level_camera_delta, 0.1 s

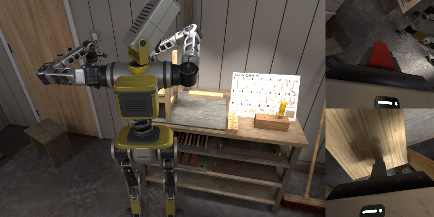R -87 608 1255, 8 100 -2, 94 -8 -34, 0. L -446 544 1253, 0 100 0, 45 0 -89, 42. Base. Camera 1620, -2 53 85, 100 4 0

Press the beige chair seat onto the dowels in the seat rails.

R493501477499500500500 L500499500500500500490
